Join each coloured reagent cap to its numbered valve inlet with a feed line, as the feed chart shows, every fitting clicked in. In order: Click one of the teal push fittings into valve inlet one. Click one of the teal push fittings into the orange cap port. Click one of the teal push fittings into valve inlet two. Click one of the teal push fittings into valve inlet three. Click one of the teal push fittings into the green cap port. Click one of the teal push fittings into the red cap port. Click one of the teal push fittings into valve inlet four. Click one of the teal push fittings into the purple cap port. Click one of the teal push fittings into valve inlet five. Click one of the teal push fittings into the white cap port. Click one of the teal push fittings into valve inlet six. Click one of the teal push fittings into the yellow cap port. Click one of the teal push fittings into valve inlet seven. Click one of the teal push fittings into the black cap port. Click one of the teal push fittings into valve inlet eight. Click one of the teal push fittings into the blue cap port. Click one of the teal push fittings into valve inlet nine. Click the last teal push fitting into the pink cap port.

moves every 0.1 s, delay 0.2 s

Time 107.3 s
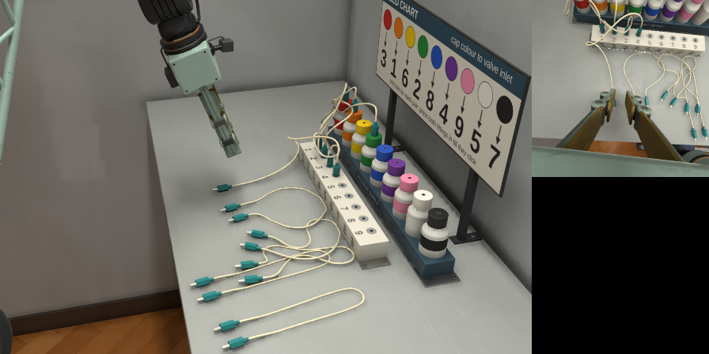C533 R476663538529596505518500402027e423502452

R477516500497501522500
R481518500497501522500
R486518500498501519500
R491519500498501513500
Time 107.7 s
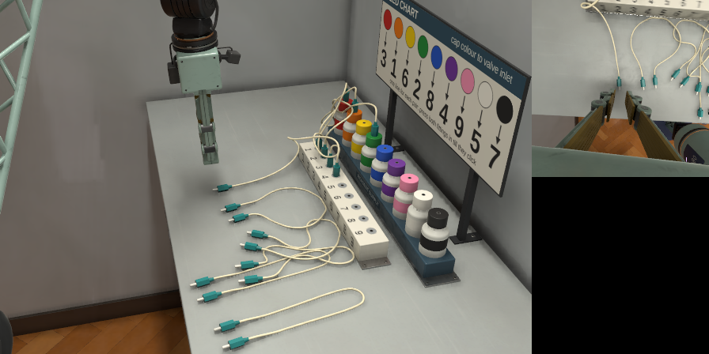C533 R465669538502600500516500401027e429505456

R495515499499501508500
R498509499
hold
hold
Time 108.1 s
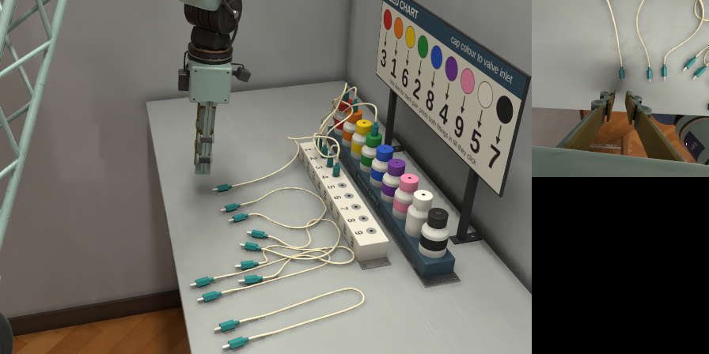C533 R462675538487599498515500401027e436510461

hold
hold
R506503501500496500500
R513507503500492500500
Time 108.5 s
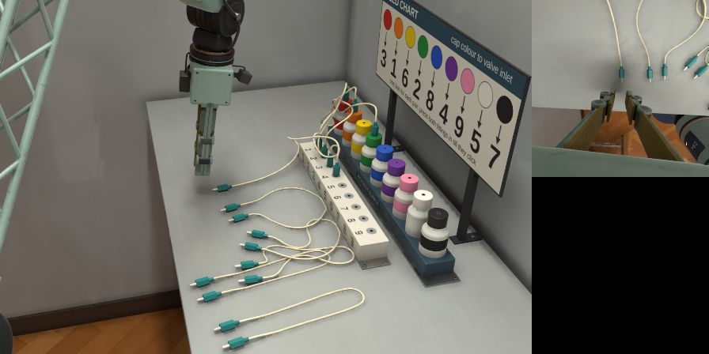C533 R462675538486599498515500401027e437511462

R524516506500489500500
R531522508500488500500
R527526507500490500500
R517525505500494500500
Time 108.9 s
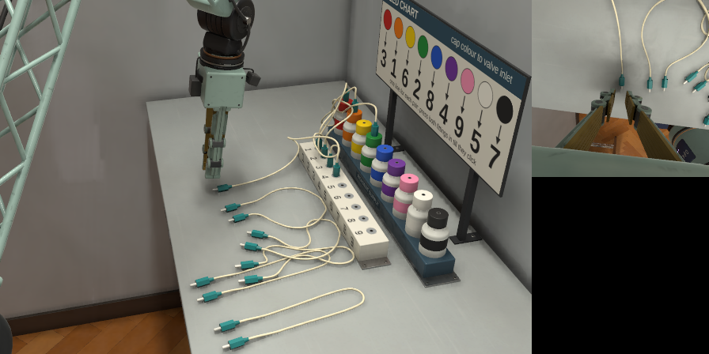C533 R468679540486599496527500404027e440514464

R507521502
R502517501
R499508500501500498500
hold
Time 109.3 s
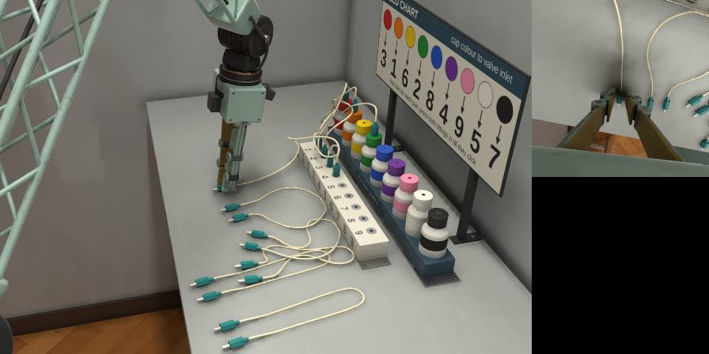C533 R475689541485599494534499406027e448522472

hold
R500501500500500500490
R500501500500500500490
R500501500500500500490
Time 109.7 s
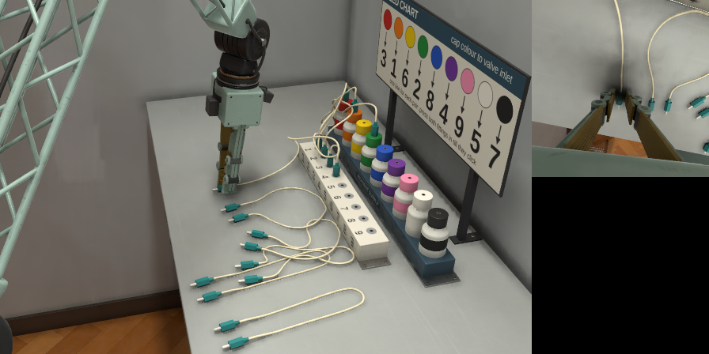C533 R475690541487599495534500406026e447522472

R500501500500500501479
hold
hold
hold
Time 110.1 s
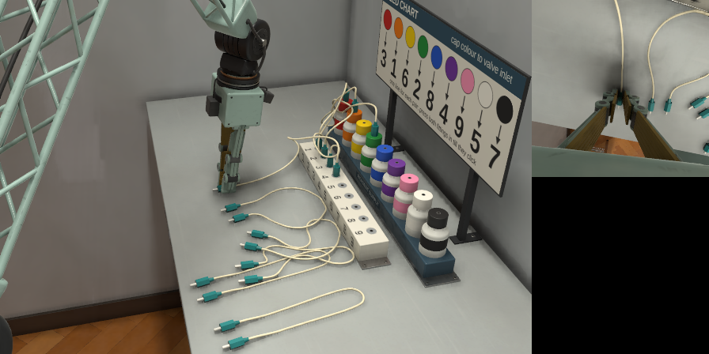C533 R475690541487599495534500406015e447522472

hold
R500489500500500499500
R501478499501501497500
R505467498503501491500
R510466497505501485500
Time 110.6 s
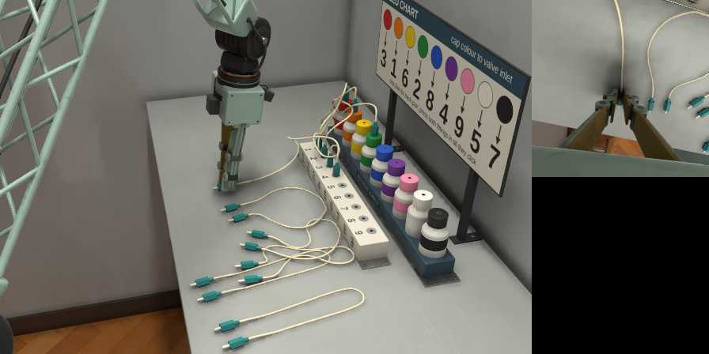C533 R475688542487599495534500406014e447522471

R517465495505501482500
R523467493505501480500
R528468493506501480500
R531469492506502479500
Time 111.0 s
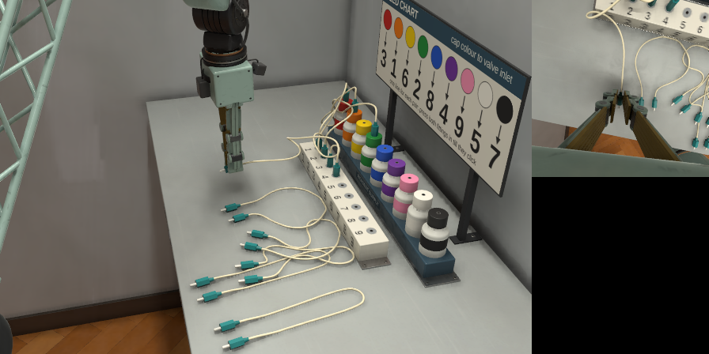C533 R480674540506600503533501405014e438511461

R535471490505502479500
R536475490505502480500
R536477490504501482500
R536479490504501482500
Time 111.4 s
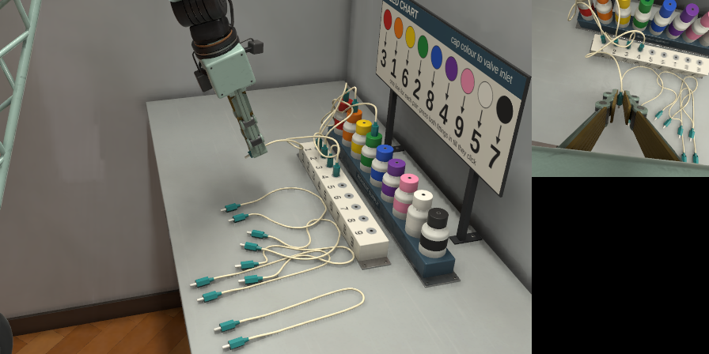C533 R493662536532594511531501405014e431502450

R537481490504502483500
R536484490504502483500
R537484490504502483500
R537485489504501483500
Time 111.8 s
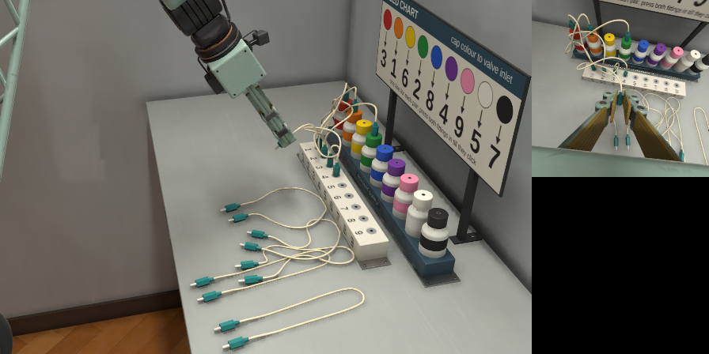C533 R508654532551584516530501404014e429499444

R537486489504501483500
R538488490504501483500
R540489489505502482500
R543491488505502480500
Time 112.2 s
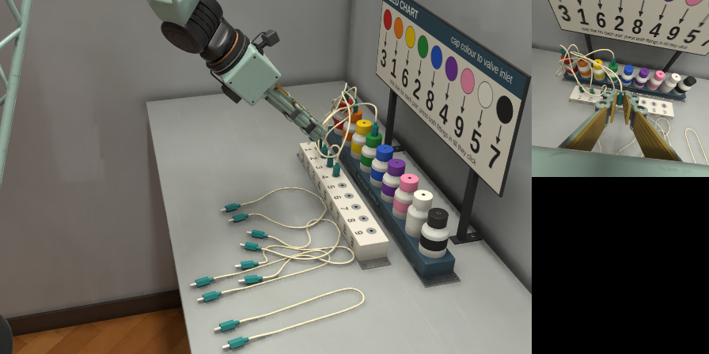C533 R523648528568571520529500404014e430498442

R543493488506502479500
R543495489506502478500
R540499490505502478500
R537502491505502477500
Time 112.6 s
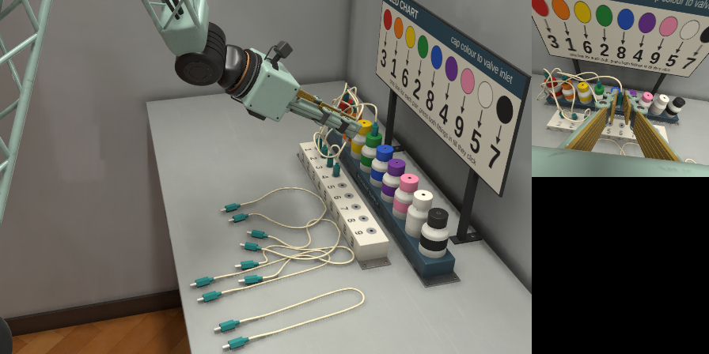C533 R540645523583551523527500404014e437502446

R533507492505502478500
R529511493506502479500
R522516495504502484500
R516521497
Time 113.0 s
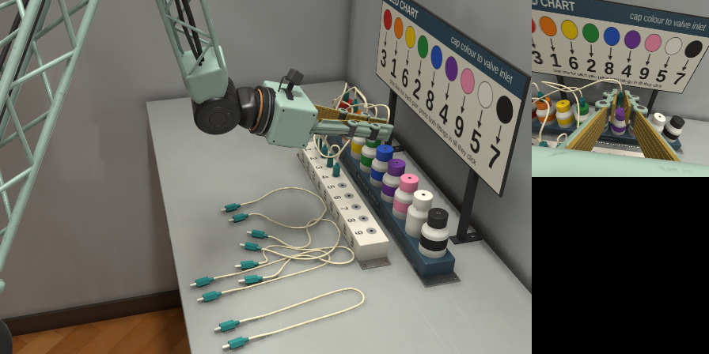C533 R554646519594525524525500403014e449513459

R509516499501501496500
R504509500
hold
hold
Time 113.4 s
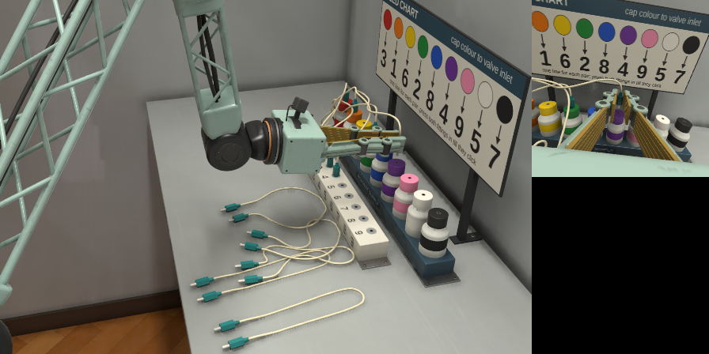C533 R560653518596514524524500403014e460527470

hold
R500505500
R500511500500500499500
R501513500
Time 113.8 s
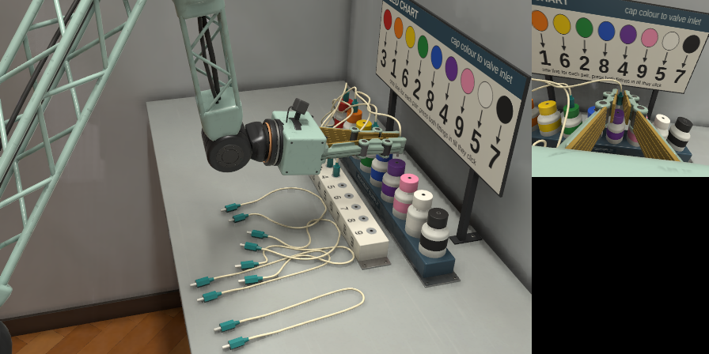C533 R560653518596514524524500403014e460528471

R501511500
R500506499
R500504500500500500500
hold
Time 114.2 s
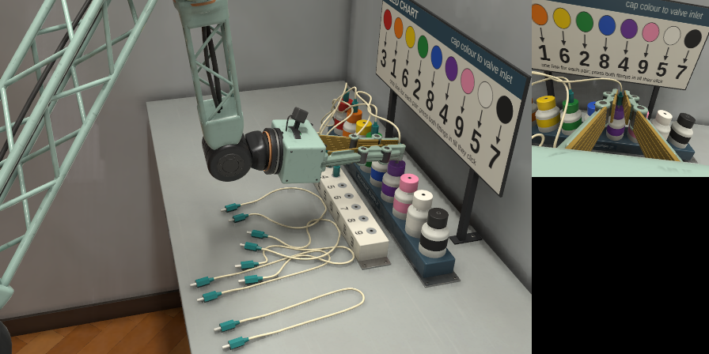C533 R560657518596512524524500403015e463532474

hold
R501505500
R501509500
R501511500
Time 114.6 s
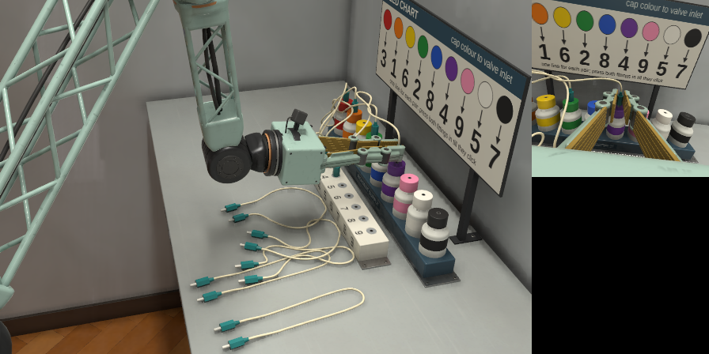C533 R560657518596512524524500403014e463532475

R501512500
R501512500
R501507500
R502503500
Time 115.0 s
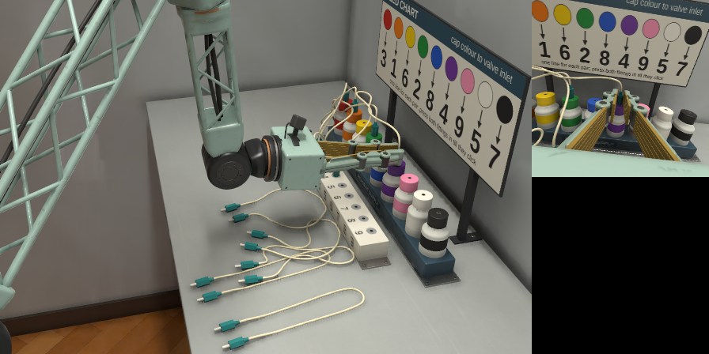C533 R560660518597510524524500403014e464535477

R502499501
hold
R501499501
R501500500
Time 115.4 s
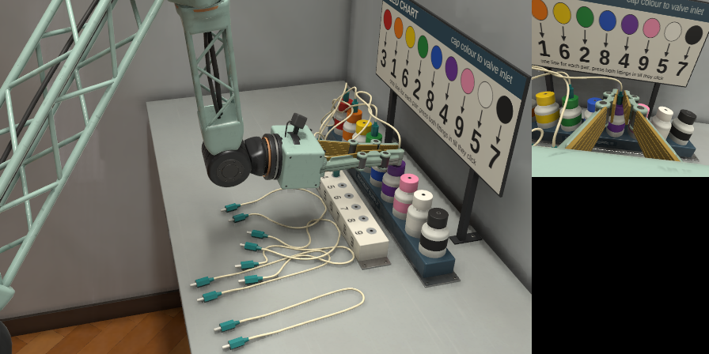C533 R560659518596513523524500403014e464534476

R501501500
hold
hold
R501501501500500500512
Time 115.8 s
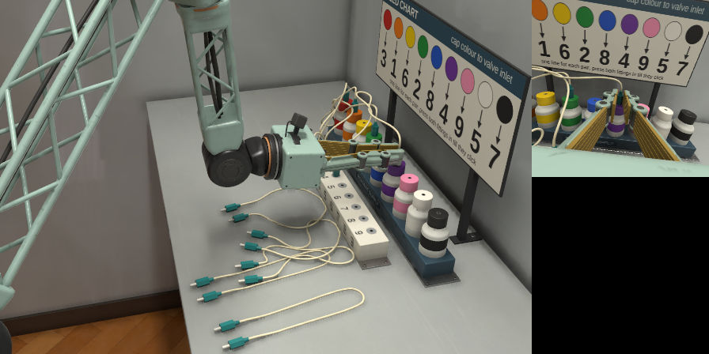C533 R560659518596512524524500403014e464534476

hold
hold
hold
hold
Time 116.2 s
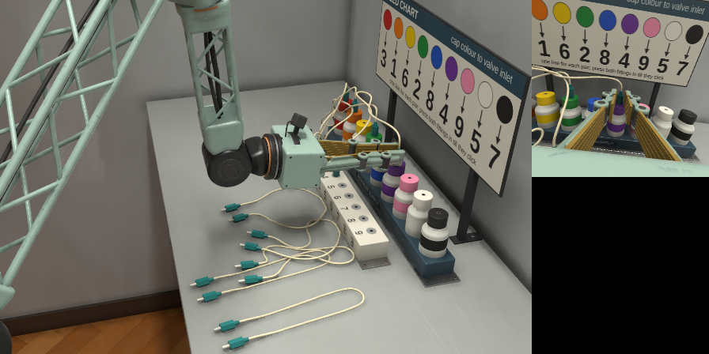C533 R560660518596512524524500403025e464534476

hold
R497497499500500501500
R492493498499500503500
R488487498498499507500
R487483499497498513500
R485482499496498517500
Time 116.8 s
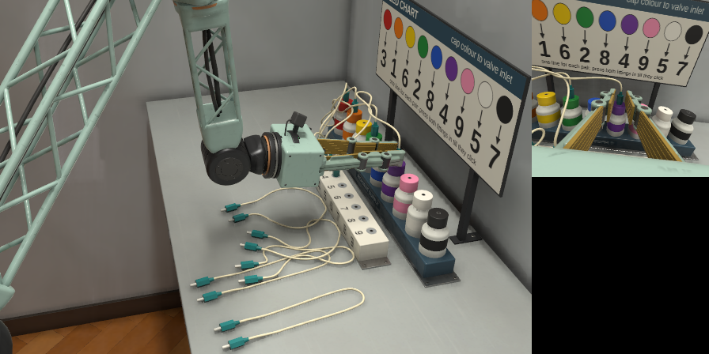C533 R559659518596514524524500403026e462532475

R479484500495498520500
R474487501494497521500
R469489502494497522500
R466493502494497522500
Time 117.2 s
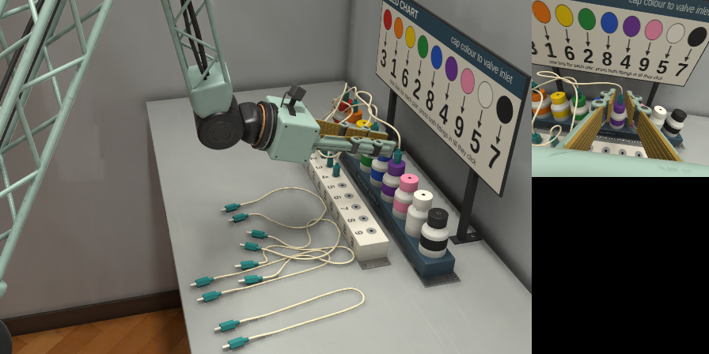C533 R552652517591533525526500403026e451515460

R463497503494497521500
R463500502494497520500
R466502503495498518500
R469503503496498516500
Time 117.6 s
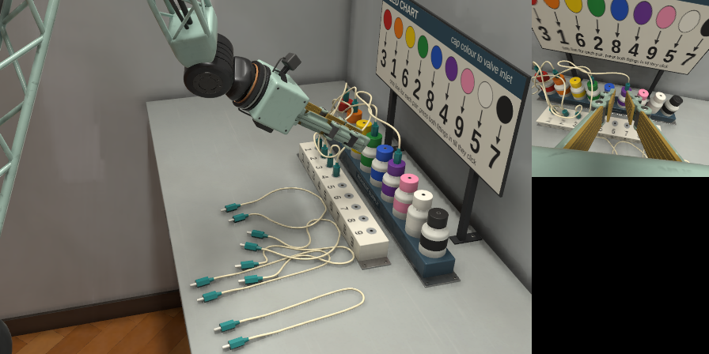C533 R539649518578558524530499404026e439501443

R471505503496498514500
R472506502496498513500
R473507502496498513500
R474507501496499513500
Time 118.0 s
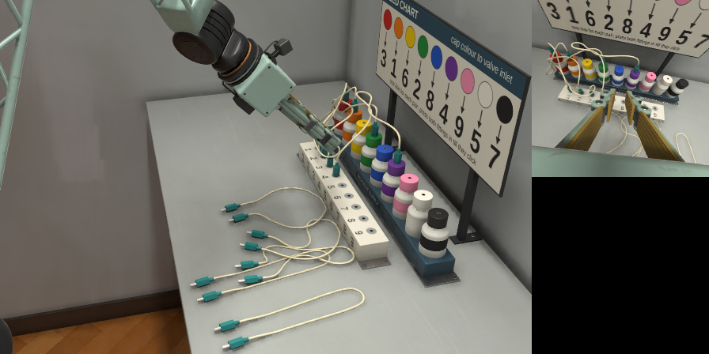C533 R525650519564574521532499405026e433496436

R473509501495499513500
R473511502495498513500
R472512502495498514500
R470513501495498515500
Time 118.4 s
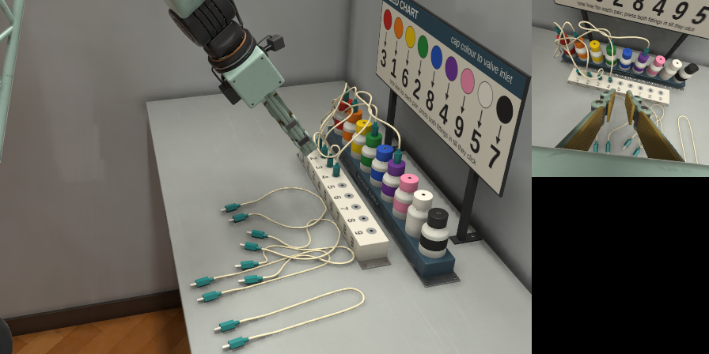C533 R514652520551584518534500406026e431495434

R468514502494498516500
R467517502493498517500
R465520502493498519500
R465522501492498520500
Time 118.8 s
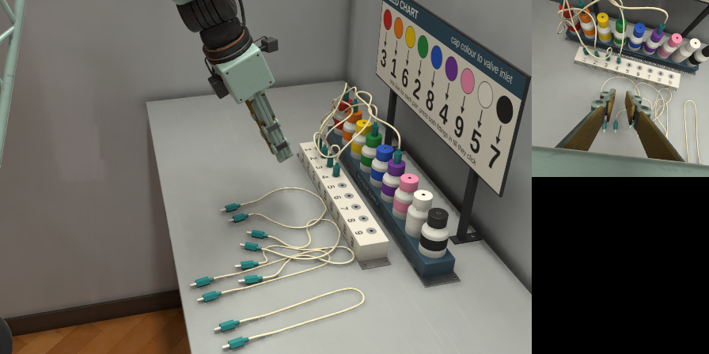C533 R502657521535593513537499407026e431496436

R468523502492498521500
R473524502492498521500
R478524500492498521500
R484523500494498517500
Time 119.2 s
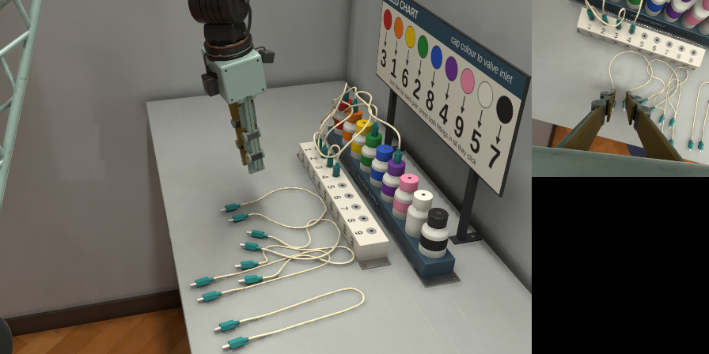C533 R488664522511599504539499408026e436500443

R490521500496498512500
R495516499498499507500
R497509498
hold
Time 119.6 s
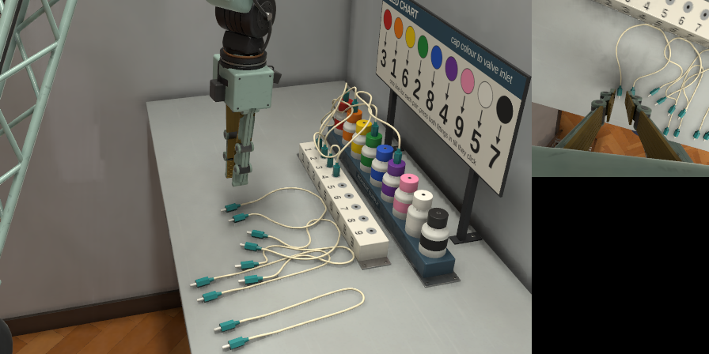C533 R481673523491599495542499409026e444508453

hold
hold
hold
R500511500500499500500
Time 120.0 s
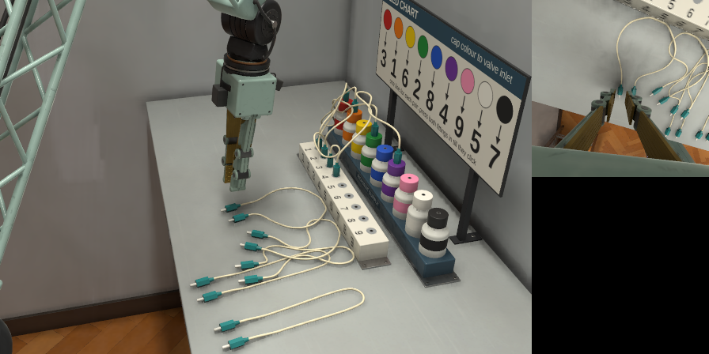C533 R480675522488599494543500409026e446510455

R500523501500498500500
R500531501500498500500
R500528500500498500500
R500523500
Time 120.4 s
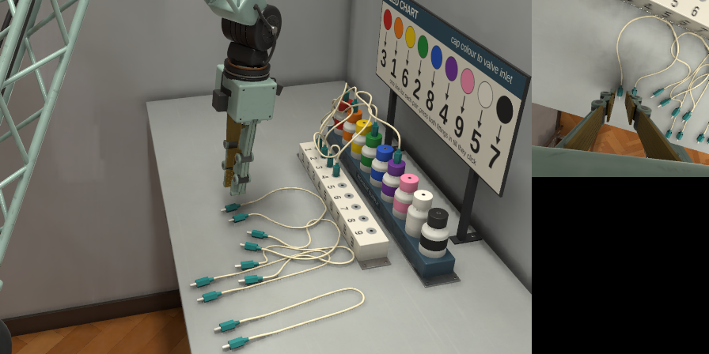C533 R480680522488599494544500410026e447512457

R500518500
R499509500
hold
hold
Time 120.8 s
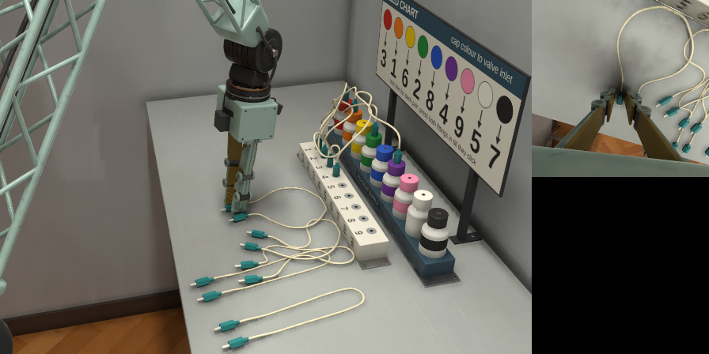C533 R480690523487599493545500411026e451516463

R500501500500500500490
R500501500500500500490
R500501500500500500490
R500501500500500500479
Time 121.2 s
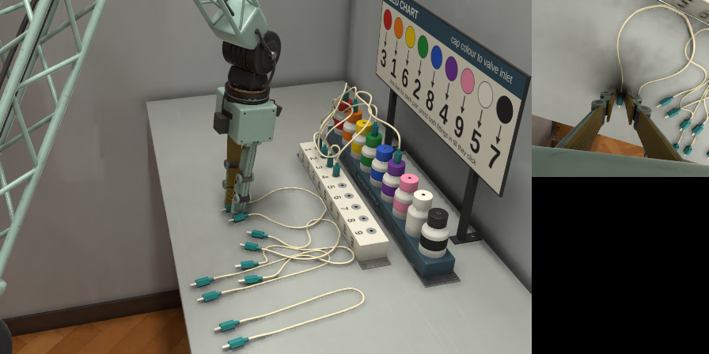C533 R480690522488599494545500411026e451516463

hold
hold
hold
hold
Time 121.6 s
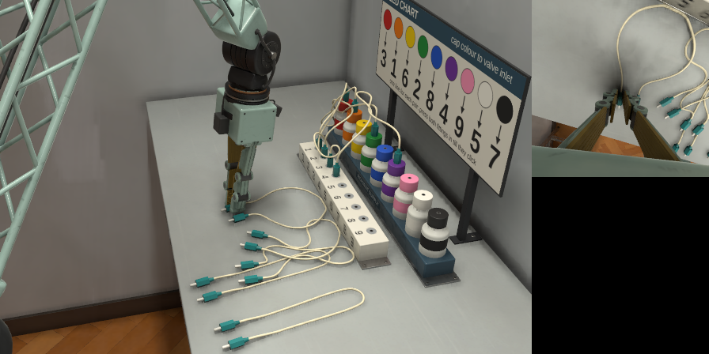C533 R480690523488599494545500411015e451516463

R500490500500500499500
R501480500501501497500
R504475500502502491500
R507477500503502485500
R510479501504502481500
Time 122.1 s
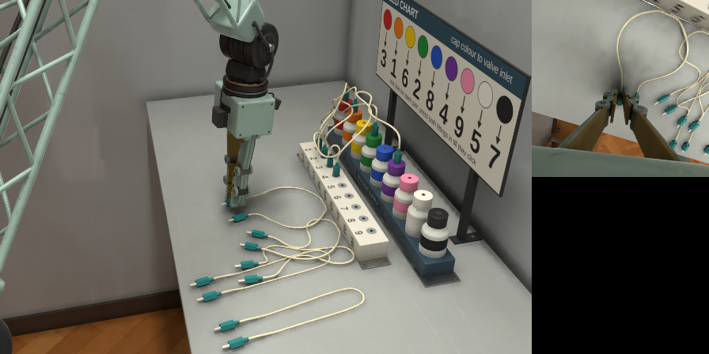C533 R481685523491599495544500410014e449514460

R513479501504503479500
R516481502505503480500
R518482502504503480500
R520484502504503481500
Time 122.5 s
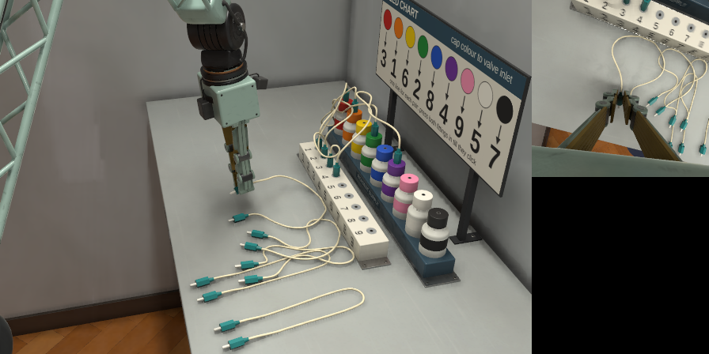C533 R485677523515599501540495409014e438506453

R520485502504503482500
R521486502505503483500
R522488502505503483500
R522489503505503483500
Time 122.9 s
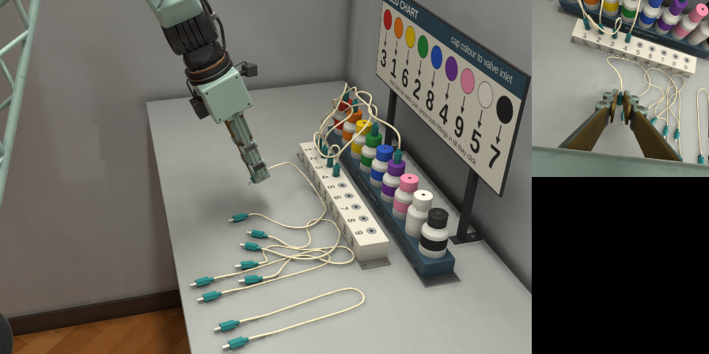C533 R493670523537592506535492407014e431502449

R523489503505503482500
R525489503505503482500
R527491503506502482500
R529492503507502480500
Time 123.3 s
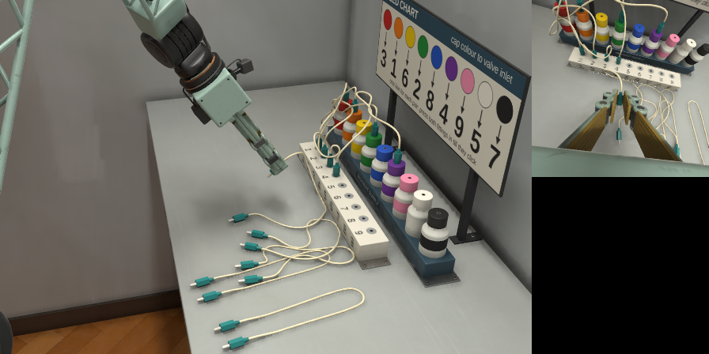C533 R502666524557582511529492405014e428501450

R530494503507502479500
R529495504508502479500
R529498503508501478500
R528500503508501478500
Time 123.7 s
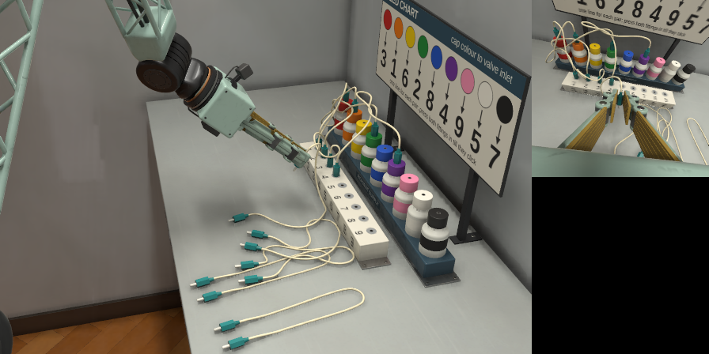C533 R514663525575564516525494403014e429505456

R526503504507500478500
R524505503507500478500
R522509503507500478500
R520513502506500479500
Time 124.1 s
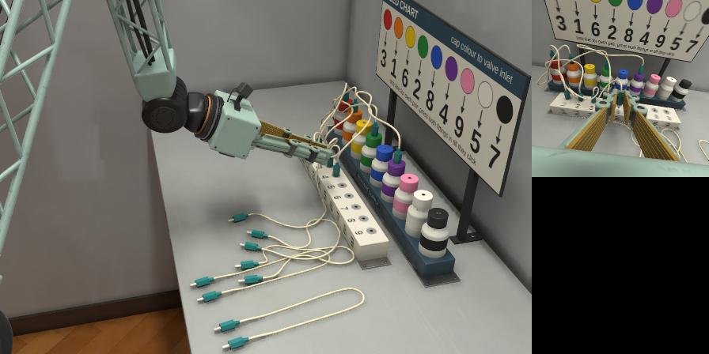C533 R525663526589540521523498403014e434516470

R516517503505499482500
R512520502503499488500
R508520501
R504513500
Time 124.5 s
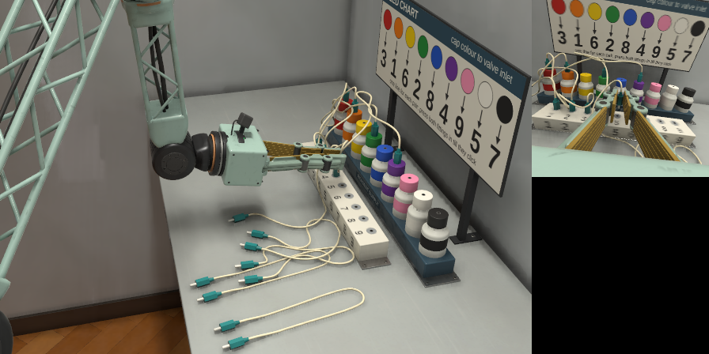C533 R532668527596517524524500403014e443535488

hold
hold
hold
hold
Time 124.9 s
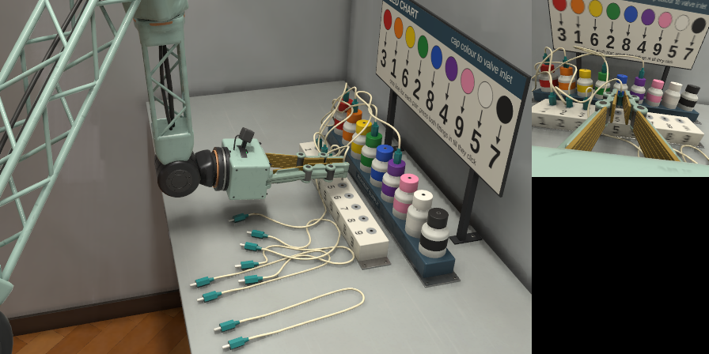C533 R534673527596514524524500403014e447544494

R500506500
R500511500500500499500
R501513500
R501510500
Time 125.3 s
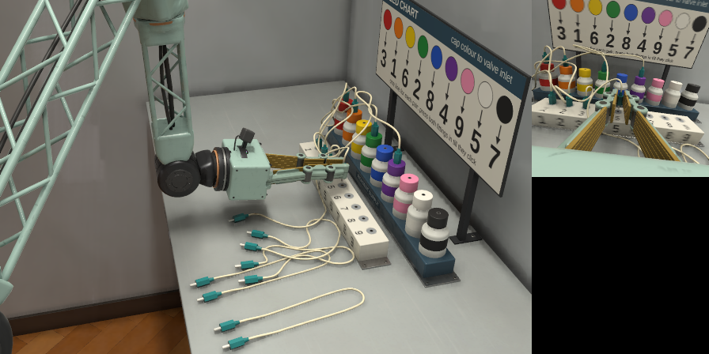C533 R534674527596514524524500403014e447544494

R500506500
hold
hold
hold
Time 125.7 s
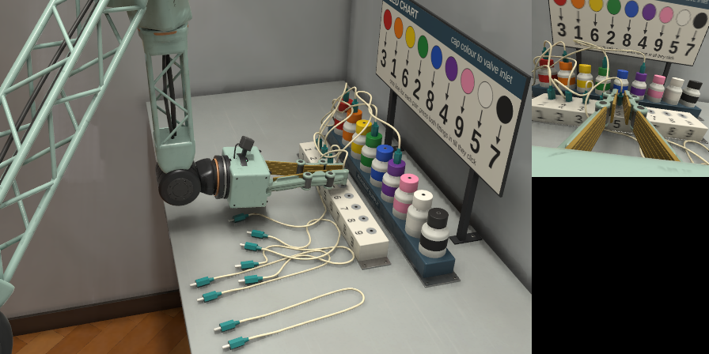C533 R534677527596512524524500403014e449549497

R500505500
R500509500
R500512500
R500512500500500501500
R501511500
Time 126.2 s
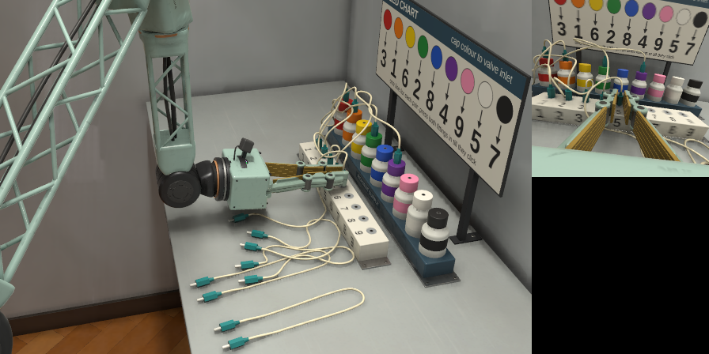C533 R534678527596512524524500403014e449550498

R500507500
R500503500
R500499500
hold
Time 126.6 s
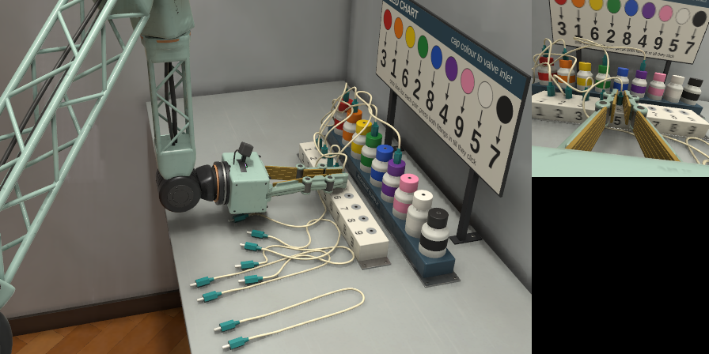C533 R534679527596511524524500403014e450553500

R500499500
R500500500
R500501500
hold
